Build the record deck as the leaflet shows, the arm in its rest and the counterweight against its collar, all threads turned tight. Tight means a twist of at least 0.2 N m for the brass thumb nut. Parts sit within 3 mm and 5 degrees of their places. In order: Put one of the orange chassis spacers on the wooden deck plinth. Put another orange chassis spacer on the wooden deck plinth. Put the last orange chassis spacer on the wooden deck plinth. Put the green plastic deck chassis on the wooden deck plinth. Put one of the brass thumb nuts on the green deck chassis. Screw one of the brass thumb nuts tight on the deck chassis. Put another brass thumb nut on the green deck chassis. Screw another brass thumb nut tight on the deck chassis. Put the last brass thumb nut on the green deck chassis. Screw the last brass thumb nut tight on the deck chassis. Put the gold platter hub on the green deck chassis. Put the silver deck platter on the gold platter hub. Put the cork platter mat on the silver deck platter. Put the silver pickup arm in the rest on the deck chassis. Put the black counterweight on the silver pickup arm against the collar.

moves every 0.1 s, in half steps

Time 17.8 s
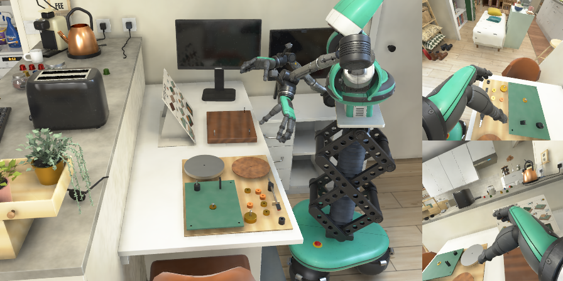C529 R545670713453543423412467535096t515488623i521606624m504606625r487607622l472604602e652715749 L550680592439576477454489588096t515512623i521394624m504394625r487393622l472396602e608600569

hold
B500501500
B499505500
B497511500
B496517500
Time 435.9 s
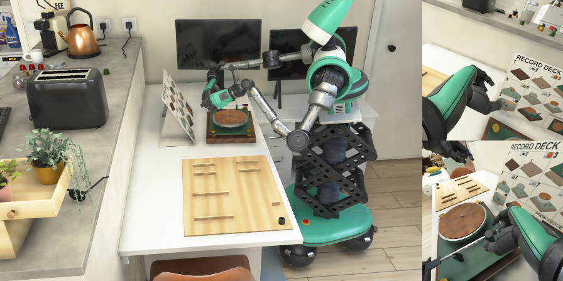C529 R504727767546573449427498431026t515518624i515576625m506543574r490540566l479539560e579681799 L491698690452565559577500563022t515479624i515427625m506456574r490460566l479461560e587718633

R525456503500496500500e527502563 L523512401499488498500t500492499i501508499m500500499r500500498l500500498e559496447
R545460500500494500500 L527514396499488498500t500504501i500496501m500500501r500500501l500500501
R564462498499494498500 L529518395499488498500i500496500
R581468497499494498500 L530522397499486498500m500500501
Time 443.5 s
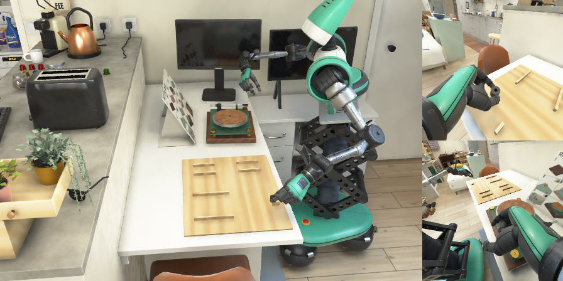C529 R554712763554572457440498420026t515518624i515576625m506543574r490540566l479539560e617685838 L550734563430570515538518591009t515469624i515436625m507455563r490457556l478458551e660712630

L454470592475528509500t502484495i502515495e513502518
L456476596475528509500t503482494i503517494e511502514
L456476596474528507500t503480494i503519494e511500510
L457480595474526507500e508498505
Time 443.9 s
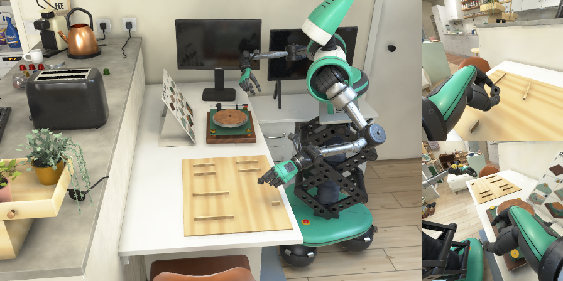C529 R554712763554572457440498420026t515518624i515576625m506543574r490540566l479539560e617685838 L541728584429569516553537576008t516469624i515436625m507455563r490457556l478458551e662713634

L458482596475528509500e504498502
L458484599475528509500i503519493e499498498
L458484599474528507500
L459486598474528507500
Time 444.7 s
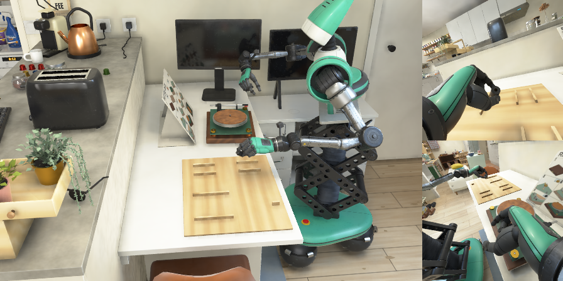C529 R554712763554572457440498420026t515518624i515576625m506543574r490540566l479539560e617685838 L525723623428567517569565533008t516469624i515436625m507455563r490457556l478458551e659715632

L464492602474526507500
L466494601474528507500
L466494601475528506500
L467494603475528506500
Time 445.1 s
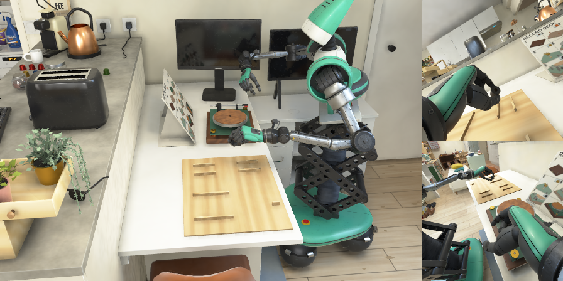C529 R554712763554572457440498420026t515518624i515576625m506543574r490540566l479539560e617685838 L517722648428567518569573503008t516469624i515436625m507455563r490457556l478458551e651718630

L468494604474528507500
L468496604474528507500
L468496604474528507500
L470498603474528507500
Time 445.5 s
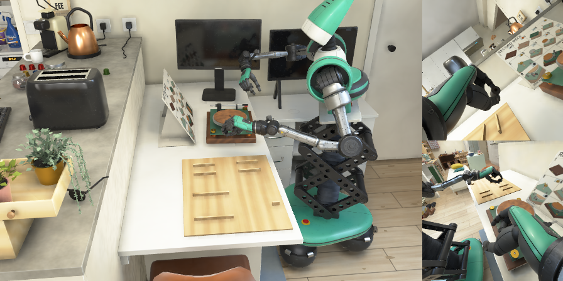C529 R554712763554572457440498420026t515518624i515576625m506543574r490540566l479539560e617685838 L510721670428567519563574475008t516469624i515436625m507455563r490457556l478458551e637722627

L473500604475528506500t501481493
L474500606475528506500
L474500606474528507500
L474500606474528507500
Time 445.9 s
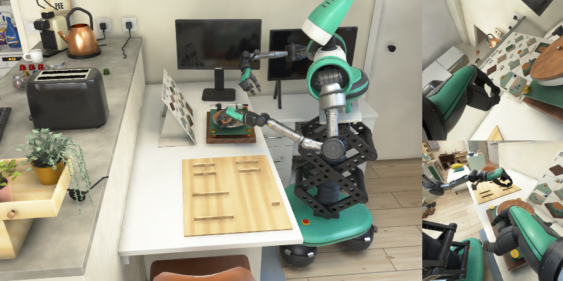C529 R554712763554572457440498420026t515518624i515576625m506543574r490540566l479539560e617685838 L504721693429567520551569449008t516469624i515436625m507455563r490457556l478458551e620723627

L474502606475528506500
L475504607475528506500e408496522
L476504606474528507500e408492531
L477504608474528507500e406486535
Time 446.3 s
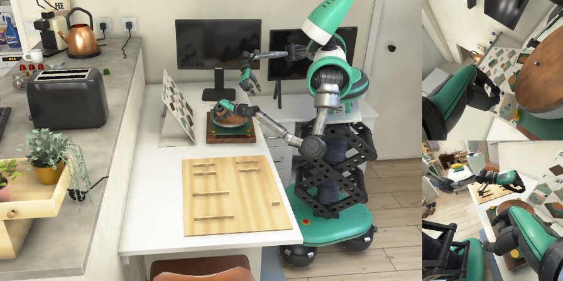C529 R554712763554572457440498420026t515518624i515576625m506543574r490540566l479539560e617685838 L499722716429568521535559428008t516469624i515436625m507455563r490457556l478458551e600723631

L479506607475526506500e407480539
L480510609475526506500e411476546
L480510609475528506500e413472554
L482512608474528507500
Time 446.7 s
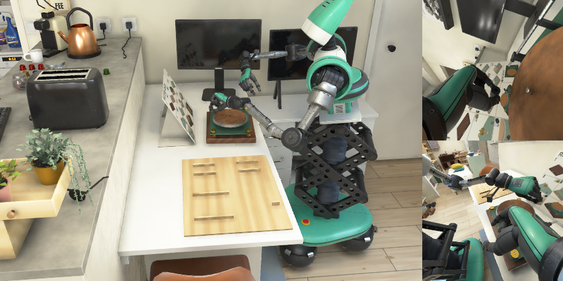C529 R554712763554572457440498420026t515518624i515576625m506543574r490540566l479539560e617685838 L495725739430568522517545412008t516469624i515436625m507455563r490457556l478458551e581718642

L485516606475528506500
L486520596477524505500
L489522582482520504500
L494518558486516504500
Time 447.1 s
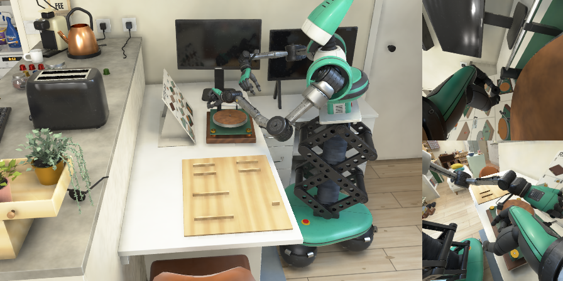C529 R554712764554572457440498420026t515518624i515576625m506543574r490540566l479539560e617685838 L492729759430568522499530404008t516469624i515436625m507455563r490457556l478458551e569712655

L497512533491510501500
L501508516t502482495i503516495
Lt503480494i503518494
hold
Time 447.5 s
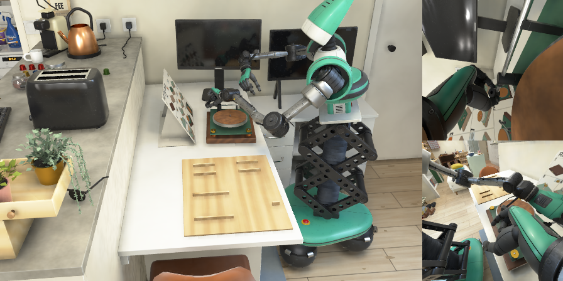C529 R554712763554572457440498420026t515518624i515576625m506543574r490540566l479539560e617685838 L491731763431569522495526403008t514469624i516437625m507455563r490457556l478458551e566709659

hold
L497492499t504480493
L493484497
L492474486501494497500t504483495i503515495
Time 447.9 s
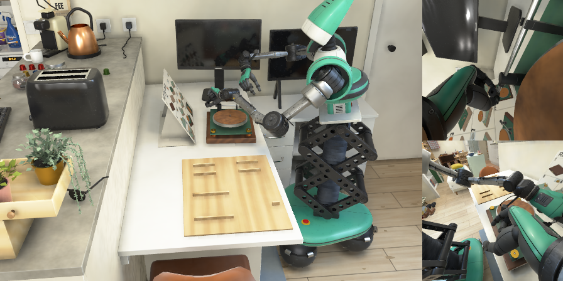C529 R554712763554572457440498420026t515518624i515576625m506543574r490540566l479539560e617685838 L491730763431569522495526404008t515469624i515437625m507455563r490457556l478458551e565709659

L493468474503486493500t502490497i502510497
L502470454504478488500t501492498i501508498
L512478439505472485500
L518484430504470483500t501490497i501509497
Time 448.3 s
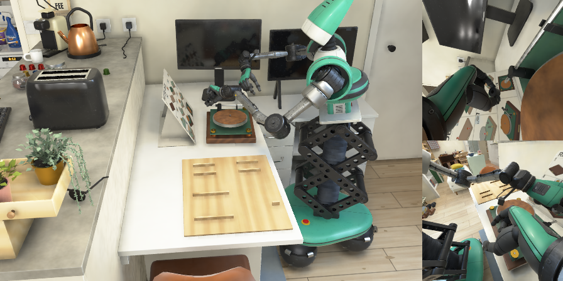C529 R554712764554572457440498420026t515518624i515576625m506543574r490540566l479539560e617685838 L491724754434574514511528405009t516470624i515436625m507455563r490457556l478458551e568711655

L520490426504468483500t501488497i502511497
L520494426504468483500t501486496i502513496
L520496426504466483500t501484495i502515495
L519498425503466482500t501482494i502517494
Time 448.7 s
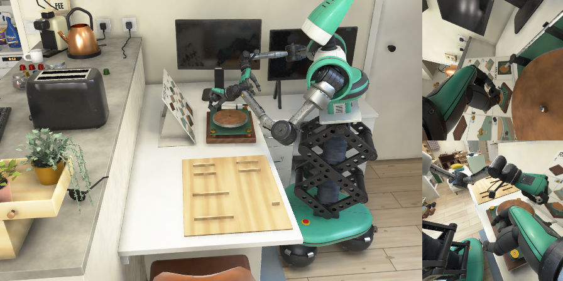C529 R554712763554572457440498420026t515518624i515576625m506543574r490540566l479539560e617685838 L496723738442581502536528411008t516469624i515436625m507455563r490457556l478458551e574715647

L520500426505468481500t501480493i503519493
L519504425503468482500
L520508426504466483500t501481494
L520512426504466483500
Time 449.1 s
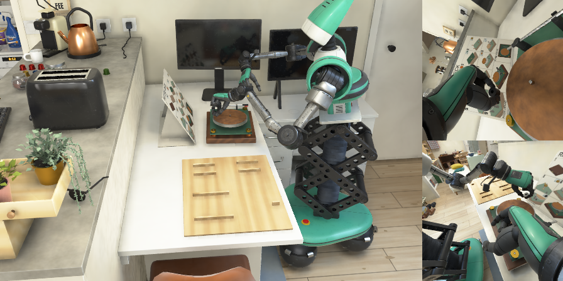C529 R554712763554572457440498420026t515518624i515576625m506543574r490540566l479539560e617685838 L500724722454588493559525423008t516469624i515436625m507455563r490457556l478458551e580717641

L519514427505468481500
L519518427503468482500
L520524429503468482500
L518532430503468482500
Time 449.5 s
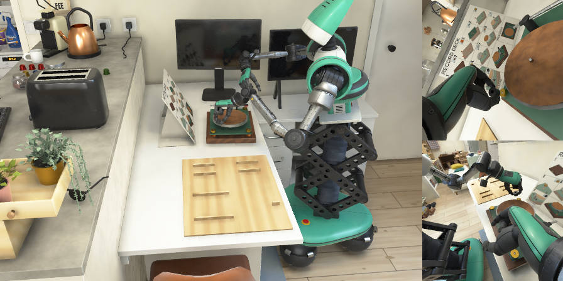C529 R554712763554572457440498420026t515518624i515576625m506543574r490540566l479539560e617685838 L505729706468594487578518440008t516469624i515437625m507455563r490457556l478458551e586718635

L516536434505468481500
L514544439503466482500
L512550448504468483500
L510556459504470483500
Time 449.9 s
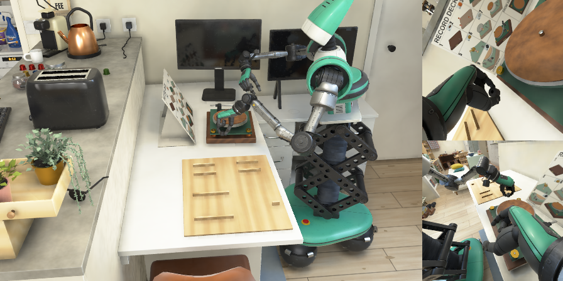C529 R554712763554572457440498420026t515518624i515576625m506543574r490540566l479539560e617685838 L508738693484597484592509461008t516469624i515437625m507455563r490457556l478458551e592720632

L506554468502474485500t501484495i503516495
L505542481501480490500t501486496i502514496
L503526489501488494500t501488497i502512497
L502512496501494497500t500492498i501508498
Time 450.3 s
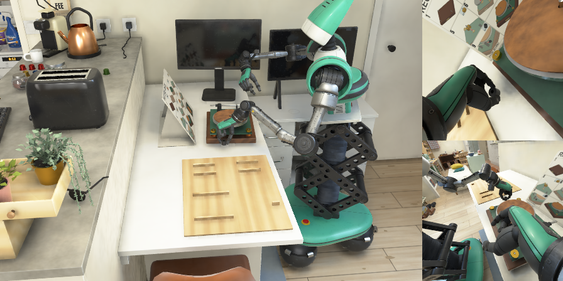C529 R554712763554572457440498420026t515518624i515576625m506543574r490540566l479539560e617685838 L509747688494599484597502475008t516469624i515436625m507455563r490457556l478458551e595722633

hold
hold
hold
L500508500
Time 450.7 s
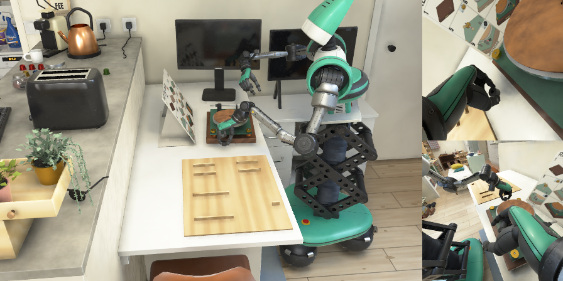C529 R554712763554572457440498420026t515518624i515576625m506543574r490540566l479539560e617685838 L510748688495599484597501476009t516469625i515436625m507455563r490457556l478458551e595722633

L500518500502500499500
L500524500504500500500
L499524498
L499520498
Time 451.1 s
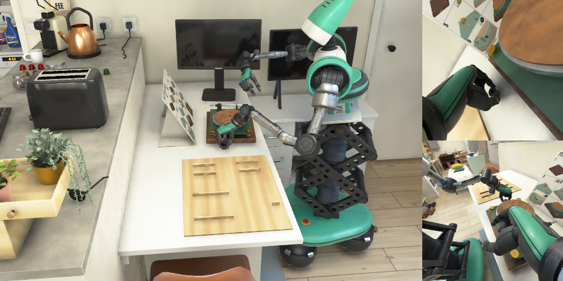C529 R554712763554572457440498420026t515518624i515576625m506543574r490540566l479539560e617685838 L509753688495599486597501476009t516469624i515436625m507455563r490457556l478458551e597722633

L500512500t501493498i501507498
Lt500498500i500502500
Lt500501500i500499500
Li500499500
Lt500502500i500498500
Lt500503500i500498500
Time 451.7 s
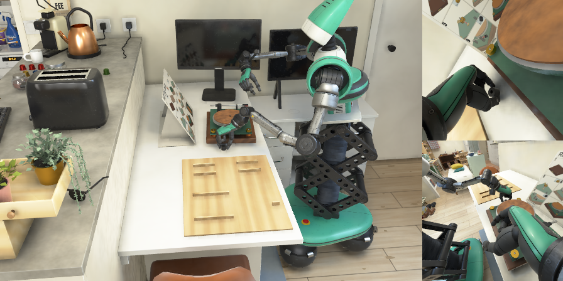C529 R554712763554572457440498420026t515518624i515576625m506543574r490540566l479539560e617685838 L509754688495599486597502476011t515470624i515433626m507455563r490457556l478458551e597723633

Lt500508500i500494500m500500502r500501501l500501501
Lt500512500i500493500m500501506r500501502l500500503
Lt501513500i500495500m500502507r500502506l500501504
Lt501511500m500501507r500501504l501503504
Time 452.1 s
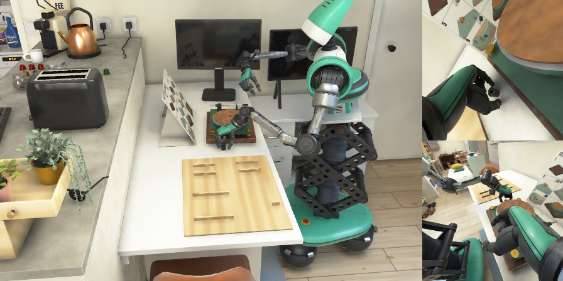C529 R554712763554572457440498420026t515518624i515576625m506543574r490540566l479539560e617685838 L509754688495599486597502476022t515478624i515427626m507456568r490458558l478458554e597723633

L502502499t501508500m500500506r500502506l501502505
Lr500501505
L502502499502500499500t501503501
L501498497508500497500t500497500i500504499l500500502
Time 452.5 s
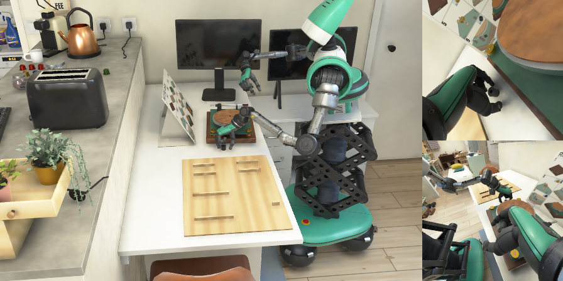C529 R554712763554572457440498420026t515518624i515576625m506543574r490540566l479539560e617685838 L509754688495599487597501476028t515484624i515427626m507456573r490460565l479461558e597723633

L501492497516500495500t501489499i501509498m500500499r500500499l500500499
L500486496525500494500t501483498i502515497m500500497r500500497l500500497
L497480492532500494500t501484497i502513497l501500497
L498480489535500492500t499504501i499492501m499500502r500500502l500500502
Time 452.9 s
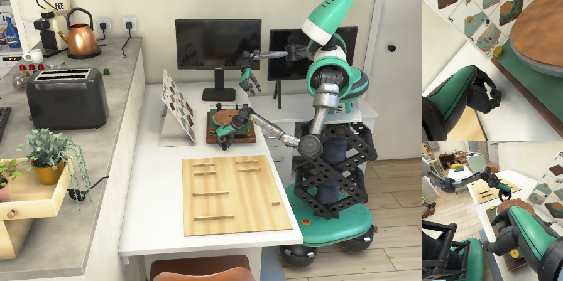C529 R554712763554572457440498420026t515518624i515576625m506543574r490540566l479539560e617685838 L509751688500600506597501476010t516472623i517437623m507456571r490460563l479461556e600722631

L500482488535498492500t499509501i498488502m499500502r500500502l501501502
L499486487535498492500t499510502i498487502l500500502
L499488487537500491500t499505501i499495501m500500501r500500501l500500501
L499490487537500491500t500501500i500501500
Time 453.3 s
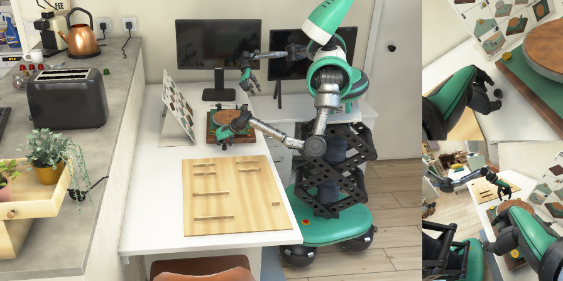C529 R554712763554572457440498420026t515518624i515576625m506543574r490540566l479539560e617685838 L509748686507594532597501477026t515481625i515424626m506457573r490460565l479461559e603722628

L499490487535498492500t500499500i500502500
L499494487535498492500
L498496489535500492500t500499500
L500498488535500492500
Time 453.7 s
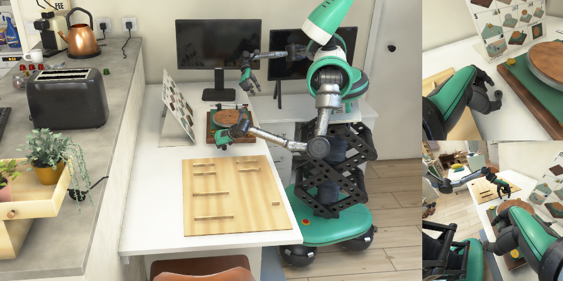C529 R554712763554572457440498420026t515518624i515576625m506543574r490540566l479539560e617685838 L509746685512582555598501478024t515480625i515426626m506457574r490460566l478461559e606723628

L500500488534500491500
L499500491528500492500
L499500494521500496500
hold
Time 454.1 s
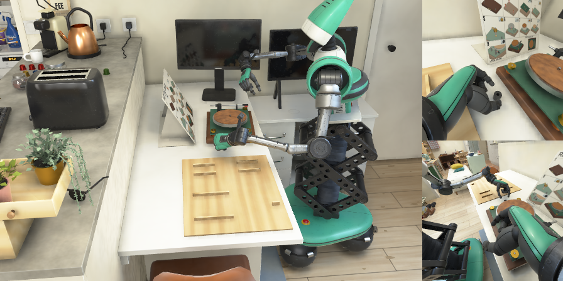C529 R554712763554572457440498420026t515518624i515576625m506543574r490540566l479539560e617685838 L509746683515570570598501478023t515480624i515426626m506457574r490460566l478461559e608724630

hold
hold
L500500500502500499500
hold
L500508504
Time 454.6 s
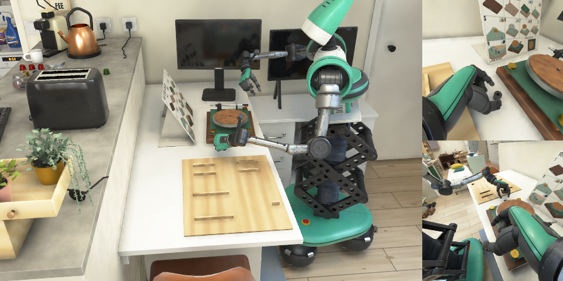C529 R554712763554572457440498420026t515518624i515576625m506543574r490540566l479539560e617685838 L509746683515569570598501478023t515480624i515426626m506457574r490460566l478461559e608724631

L500518512
L501526513
L501530513
L502526511
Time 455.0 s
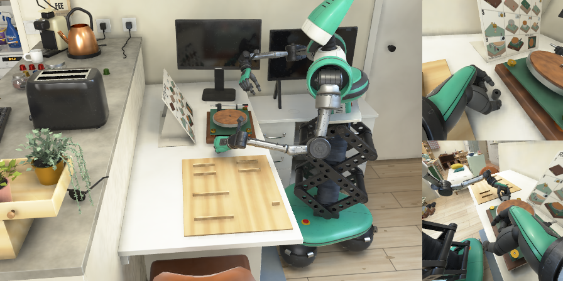C529 R554712763554572457440498420026t515518624i515576625m506543574r490540566l479539560e617685838 L509751686515569570598501478023t515480624i515426626m506457574r490460566l478461559e608726633

L501518506
L501510502
hold
hold
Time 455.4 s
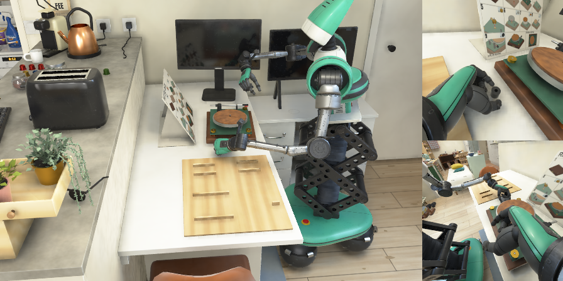C529 R554712763554572457440498420026t515518624i515576625m506543574r490540566l479539560e617685838 L509753686515569570598501478023t515480624i515426626m506457574r490460566l478461559e608726634

Lt500497500i500504500
Lt500492500i500509500
Lt500488500i500513500
Lt500498499i500503499
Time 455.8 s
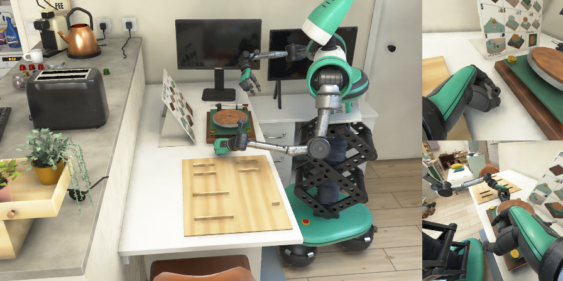C529 R554712763554572457440498420026t515518624i515576625m506543574r490540566l479539560e617685838 L509753686515569570598501478011t515472625i515435626m506457574r490460566l478461559e608726634

Lt501492498i501509498m500500499r500500499l501500499
Lt501486496i502514495m500500497r500500497l501500497
Lt502480494i503519493
L500494500i503517494m500500497r500500497
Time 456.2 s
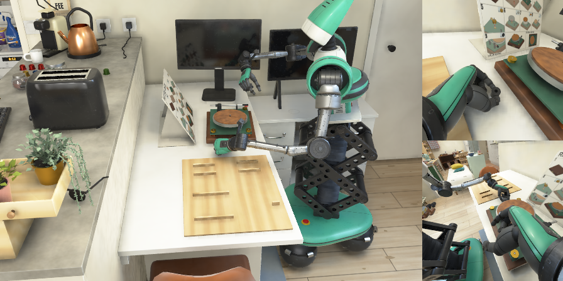C529 R554712763554572457440498420026t515518624i515576625m506543574r490540566l479539560e617685838 L509753686515569570598501478008t515470624i515438624m506457571r490460563l479461557e608726634

L500486500t502481494i503517494m500500497r500500497l501500498
L500476500m500500497l501500498
L500470500m500500497r500500497l500500498
L500470500m500500497r500500497l500500498
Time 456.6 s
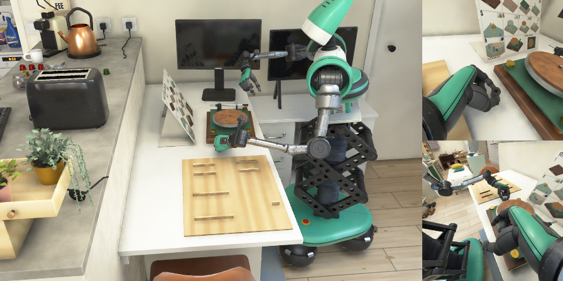C529 R554712763554572457440498420026t515518624i515576625m506543574r490540566l479539560e617685838 L509748686515570570598501478008t515470624i516438625m506456568r491460560l479461555e608725632

L500476500
L500484500m500500497r500499498l500499498
hold
hold
Lm500499498r499499499l500499499
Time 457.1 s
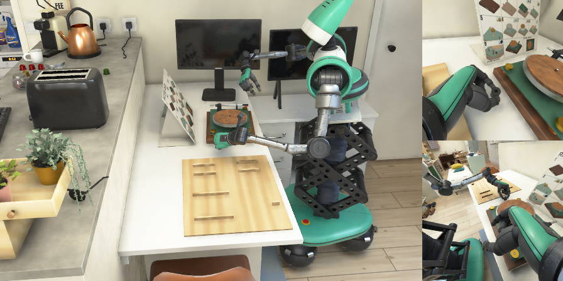C529 R554712763554572457440498420026t515518624i515576625m506543574r490540566l479539560e617685838 L509746686515570570598501478008t515470624i516438625m506456564r491459558l479460552e607725632

L501498502498500501500
L500490504498502504500
L498480508495506508500r500499499l500499499
L496466517491510515500
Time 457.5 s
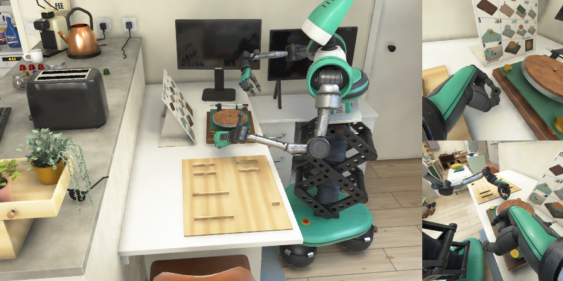C529 R554712763554572457440498420026t515518624i515576625m506543574r490540566l479539560e617685838 L509744687514571569597503477009t515470624i516438625m506455563r490459557l478459552e607725631

L494456525486514523500
L490452534485516528500
L489452542485516528500
L487458548485516528500
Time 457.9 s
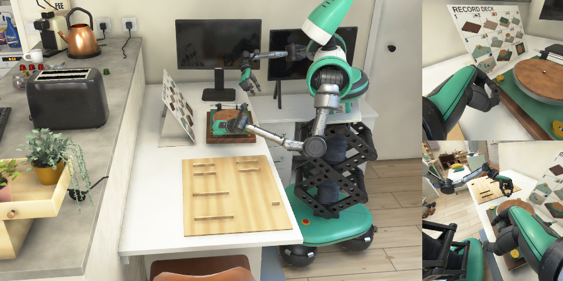C529 R554712763554572457440498420026t515518624i515576625m506543574r490540566l479539560e617685838 L507735694507580559592518465009t515470624i516438625m506455563r490458556l478458551e602723631

L487462551486516530500
L486466553486518530500
L485470556485518528500
L485474559485516528500
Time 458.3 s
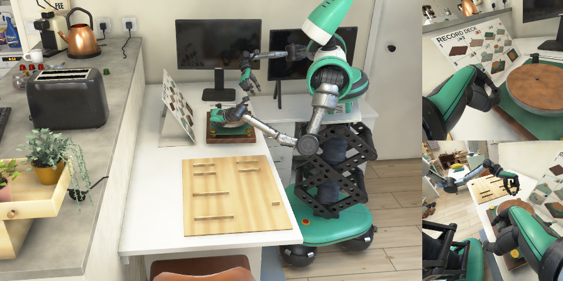C529 R554712763554572457440498420026t515518624i515576625m506543574r490540566l479539560e617685838 L503728705496587549581531451009t515470624i516438625m506455563r490458556l478458551e595722634

L485478559485516528500
L485482559485516528500
L486484561486518530500
L486488561486518530500
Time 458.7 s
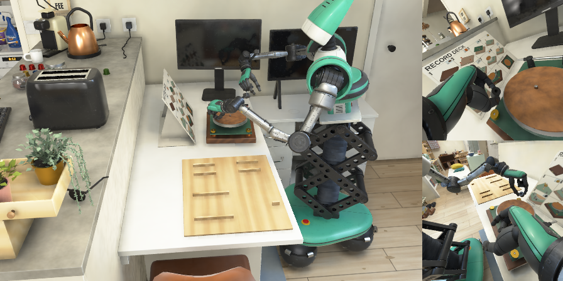C529 R554712763554572457440498420026t515518624i515576625m506543574r490540566l479539560e617685838 L500725717483590541566541437009t515470624i516438625m506455563r490458556l478458551e588721639

L486490561485516528500
L486492561485516528500
L486494561486516530500
L486496561486518530500
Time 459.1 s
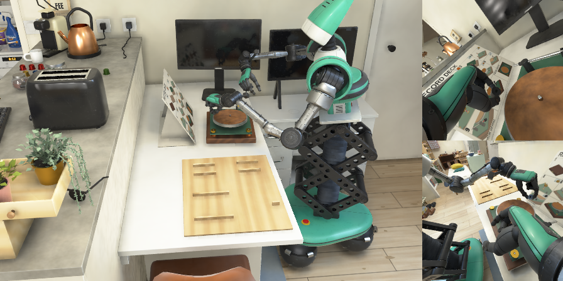C529 R554712763554572457440498420026t515518624i515576625m506543574r490540566l479539560e617685838 L496723730469589533548545425009t515470624i516438625m506455563r490458556l478458551e582720645

L486498561485518528500
L486502561485516528500
L486504561485516528500
L487506560486518530500
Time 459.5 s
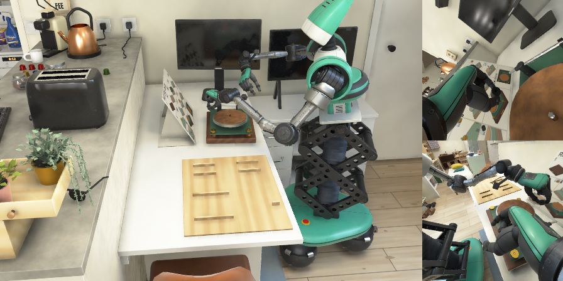C529 R554712763554572457440498420026t515518624i515576625m506543574r490540566l479539560e617685838 L493723741456585529531544416009t515470624i516438625m506455563r490458556l478458551e576718652

L487510560486518530500
L489516558485516528500
L490518556485516528500
L492524552485516528500
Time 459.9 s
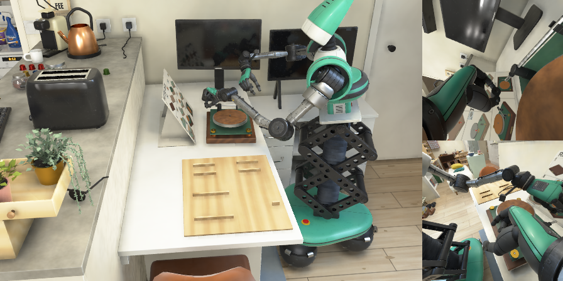C529 R554712763554572457440498420026t515518624i515576625m506543574r490540566l479539560e617685838 L489727755440576525508537408009t515470624i516438625m506455563r490458556l478458551e572715659

L494526544488514526500
L497524530491512520500
L500516519494508513500
hold
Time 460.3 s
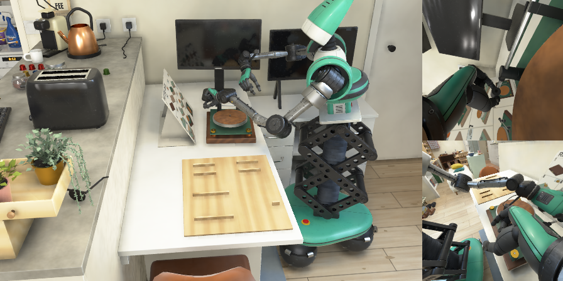C529 R554712763554572457440498420026t515518624i515576625m506543574r490540566l479539560e617685838 L488731763432568526495531405009t515470624i516438625m506455563r490458556l478458551e570714663

L501502502
hold
hold
L504500500
L508498497
